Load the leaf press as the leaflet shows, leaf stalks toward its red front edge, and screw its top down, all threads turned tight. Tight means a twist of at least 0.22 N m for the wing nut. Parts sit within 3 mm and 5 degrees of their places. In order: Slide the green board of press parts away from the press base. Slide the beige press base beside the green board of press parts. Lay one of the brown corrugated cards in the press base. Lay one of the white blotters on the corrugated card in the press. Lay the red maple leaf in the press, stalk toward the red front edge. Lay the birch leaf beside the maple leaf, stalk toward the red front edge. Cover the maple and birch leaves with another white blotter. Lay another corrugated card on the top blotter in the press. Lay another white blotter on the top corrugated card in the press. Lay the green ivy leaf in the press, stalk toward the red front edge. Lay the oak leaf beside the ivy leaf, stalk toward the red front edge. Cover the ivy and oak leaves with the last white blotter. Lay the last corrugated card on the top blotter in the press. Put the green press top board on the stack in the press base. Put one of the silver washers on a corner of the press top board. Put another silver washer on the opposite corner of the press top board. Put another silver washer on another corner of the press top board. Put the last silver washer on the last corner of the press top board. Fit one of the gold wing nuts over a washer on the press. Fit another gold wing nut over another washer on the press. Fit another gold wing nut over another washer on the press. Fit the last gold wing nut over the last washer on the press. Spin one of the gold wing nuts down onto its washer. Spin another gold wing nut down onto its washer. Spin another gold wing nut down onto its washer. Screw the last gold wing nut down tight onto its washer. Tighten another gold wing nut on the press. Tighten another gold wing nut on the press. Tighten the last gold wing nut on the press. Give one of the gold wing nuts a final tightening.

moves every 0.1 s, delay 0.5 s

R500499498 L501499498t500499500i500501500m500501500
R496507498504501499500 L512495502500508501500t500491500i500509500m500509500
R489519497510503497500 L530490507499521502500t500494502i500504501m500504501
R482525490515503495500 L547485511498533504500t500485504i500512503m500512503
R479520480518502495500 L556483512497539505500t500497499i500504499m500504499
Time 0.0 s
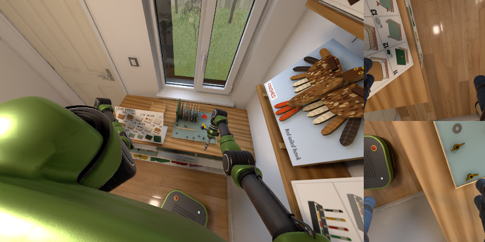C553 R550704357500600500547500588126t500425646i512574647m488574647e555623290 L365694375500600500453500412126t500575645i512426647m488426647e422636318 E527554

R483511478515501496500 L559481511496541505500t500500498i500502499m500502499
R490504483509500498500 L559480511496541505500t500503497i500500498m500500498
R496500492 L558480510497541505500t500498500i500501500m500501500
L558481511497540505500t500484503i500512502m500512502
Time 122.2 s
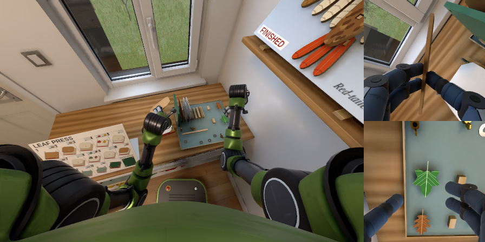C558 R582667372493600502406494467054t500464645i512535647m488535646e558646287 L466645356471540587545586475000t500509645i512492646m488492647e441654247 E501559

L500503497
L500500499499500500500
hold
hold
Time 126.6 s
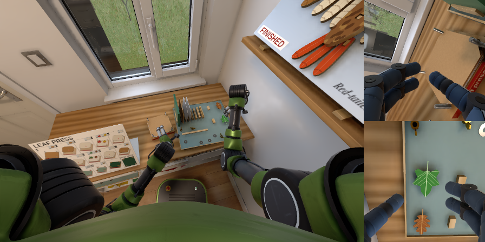C558 R582667372493600502406494467054t500464645i512535647m488535646e558646287 L468664343470539587549585479012t500515645i512486647m488486647e428651231 E501559

L533460549477478476500
L543469548475476479500
L552480546474475482500
L558495543472474485500
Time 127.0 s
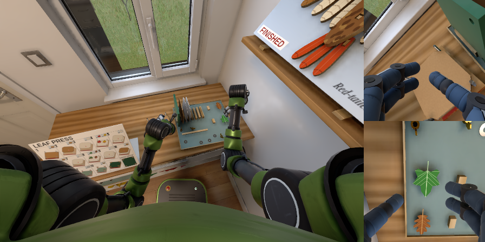C558 R582667372493600502406494467054t500464645i512535647m488535646e558646287 L473651356477565573581554477012t500515645i512486647m488486647e444654254 E501559

L560507540472474487500
L558523537471474488500
L552532532473476490500
L535528521481483493500
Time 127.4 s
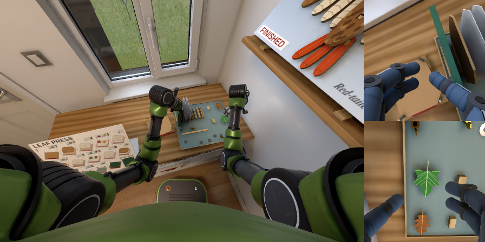C558 R582667372493600502406494467054t500464645i512535647m488535646e558646286 L489641373481589541597524492012t500515645i512486647m488486647e457645287 E501559

L518516510
hold
L500502499500500499500
hold
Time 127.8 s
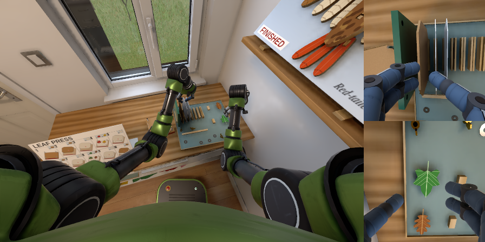C558 R582667372493600502406494467054t500464645i512535647m488535646e558646286 L506646383485599507598514513012t500515645i512486647m488486647e467630307 E501559

hold
hold
L497501499501500497500
L495503498502500495500
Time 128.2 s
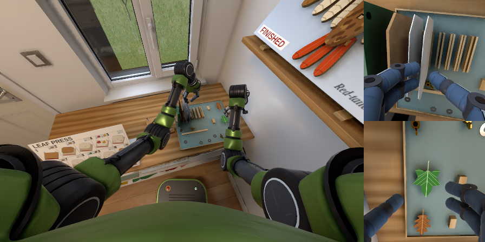C558 R582667371493600502406494467054t500464645i512535647m488535646e558646286 L511650386488599497597513519012t500515645i512486647m488486647e469626311 E501559

L495508498
L496512498501500497500
L498515499
L499516499
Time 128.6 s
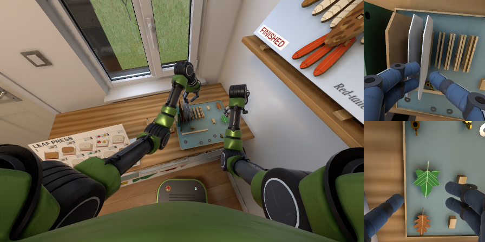C558 R582667371493600502406494467054t500464645i512535647m488535646e558646286 L511651386488599498597512519012t500515645i512486647m488486647e468626310 E501559

L499511499
hold
hold
hold
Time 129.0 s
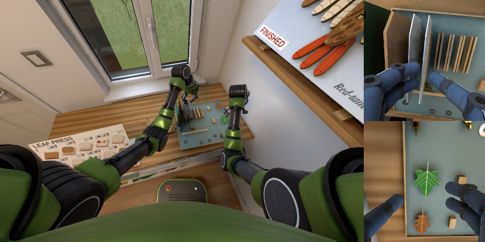C558 R582667372493600502406494467054t500464645i512535647m488535646e558646286 L510655386493600499598508519012t500515645i512486647m488486647e466629308 E501559

Lt500496500i500503500m500504500
Lt500495500i500504500
Lt500495500m500504500
Lt500495500i500504500m500505500
Lt500495500i500504500m500504500
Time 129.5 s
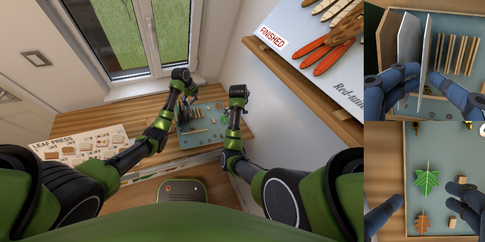C558 R582667372493600502406494467054t500464645i512535647m488535646e558646286 L510657386493600499598507519011t500515645i512487646m488487646e466630308 E501559

Li500504500m500505500
Lt500500499i500504500m500501500
Lt500496498i500502499m500503499
Lt500492496i500504498m500506497
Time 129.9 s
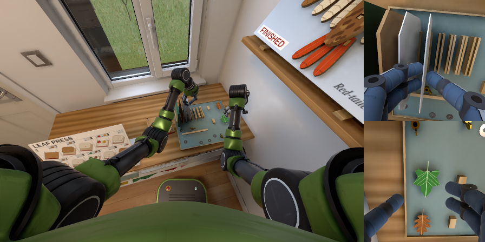C558 R582667372493600502406494467054t500464645i512535647m488535646e558646286 L510657386492600499598508519000t500509646i512491646m488492647e466630308 E501559

Lt500488495i500506497m500508496
Li500507497
hold
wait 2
L499497499
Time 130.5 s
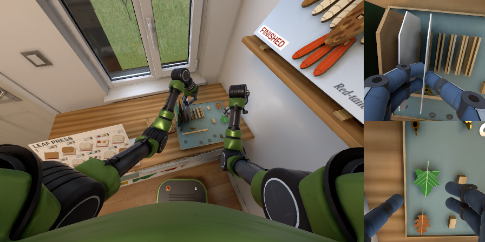C558 R582667372493600502406494467054t500464645i512535647m488535646e558646286 L510657386493600499598507519000t500506645i512493646m488493646e466630308 E501559

L499488499
L500478499500500499500
L501468499501500495500
L502461500503500492500
L502453499507502490500
L502446497513505492500
L499438492520508497500
L495433487526509503500
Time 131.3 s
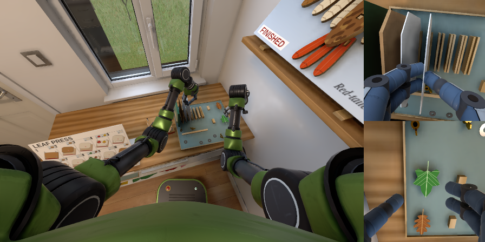C558 R582667372493600502406494467054t500464645i512535647m488535646e558646286 L510652386494600499598506519000t500506645i512493646m488493646e466629309 E501559

L489434483530509508500
L483440480531509511500
L475454478530509514500t500491496i500508496m500508496
L468469476528508517500
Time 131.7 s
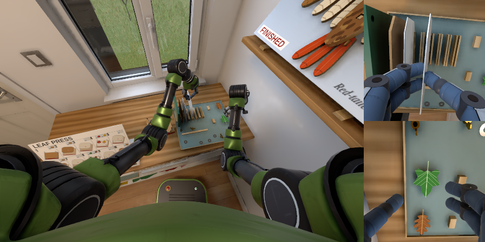C558 R582667371493600502406494467054t500464645i512535647m488535646e558646286 L511638386503600508599495516000t500506645i512493646m488493646e465628309 E501559

L461489475525508521500
L456506475521507524500
L455523475516508528500
L455534475512509530500
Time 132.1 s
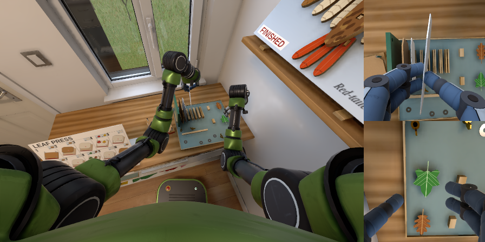C558 R582667372493600502406494467054t500464645i512535647m488535646e558646286 L507616382498591541600500504000t500506645i512493646m488493646e467631305 E501559

L457542474507511532500
L460547474504512533500
L466552472502512532500
L472556469502512532500
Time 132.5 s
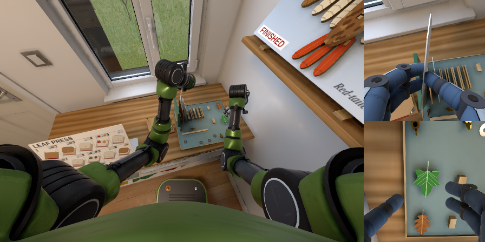C558 R582667372493600502406494467054t500464645i512535647m488535646e558646286 L495612374485573566597523498000t500507645i512493646m488493646e464640293 E501559

L476556467501513531500
L477554465501514532500
L479552467500515532500
L481551469499514531500
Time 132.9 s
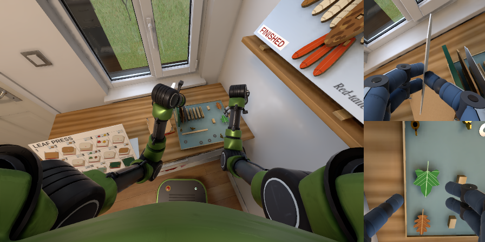C558 R582667372493600502406494467054t500464645i512535647m488535646e558646286 L479628366469556576579560488000t500507645i512493646m488493646e455650274 E501559

L482550471498514531500
L483546472497514530500
L488532479498511522500
hold
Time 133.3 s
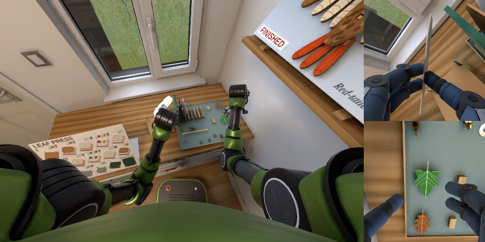C558 R582667372493600502406494467054t500464645i512535647m488535646e558646287 L472644357463544582554582480000t500507645i512493646m488493646e443654252 E501559

hold
hold
L500500499
hold
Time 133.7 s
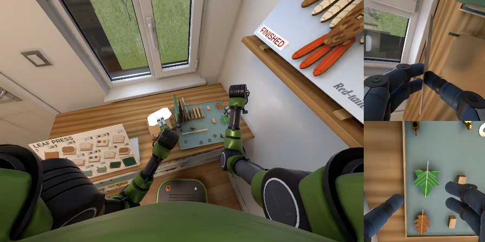C558 R582667372493600502406494467054t500464645i512535647m488535646e558646287 L466660347464532587518594473000t500507645i512493646m488493646e432653237 E501559

L499500499499500500500
L499501501498501499500
L499505502
L499512502500501500500
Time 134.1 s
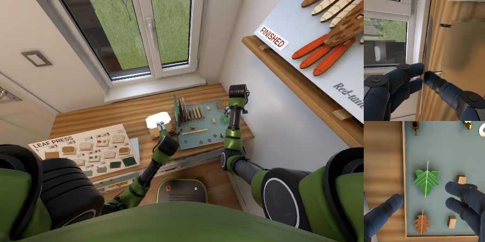C558 R582667372493600502406494467054t500464645i512535647m488535646e558646287 L465663346465530589511595472000t500506645i512493646m488493646e431653236 E501559

L499518501502500501500
L499521500503500501500
L499523500503500501500
L499522500503500501500
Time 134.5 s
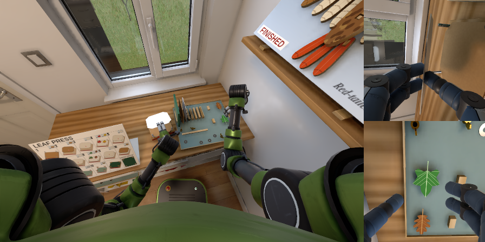C558 R582667372493600502406494467054t500464645i512535647m488535646e558646287 L465663346466532588512595470000t500506645i512493646m488493646e432653236 E501559

L499520499503500501500
L500517498
L500514498502500501500
L500512498502500501500
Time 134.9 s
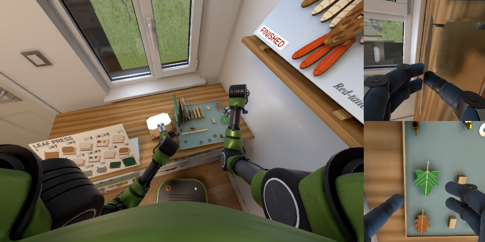C558 R582667372493600502406494467054t500464645i512535647m488535646e558646287 L465670347465530589511596472000t500507645i512493646m488493646e430652235 E501559

L500509498502501501500
hold
hold
L500500499
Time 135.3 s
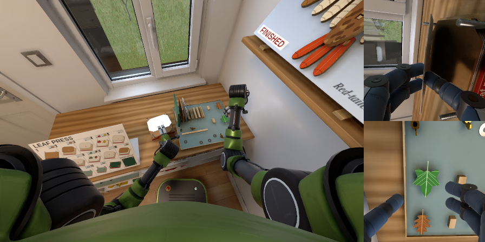C558 R582667372493600502406494467054t500464645i512535647m488535646e558646287 L465676347465527590510596475000t500506645i512493646m488493646e429652234 E501559

hold
hold
R496514501500501498500t500494500i500506500m500506500 L500501499503499501500t500496498i500504498m500504498
R493529503499501496500 L500502499505499502500t500499500i500501500m500501500
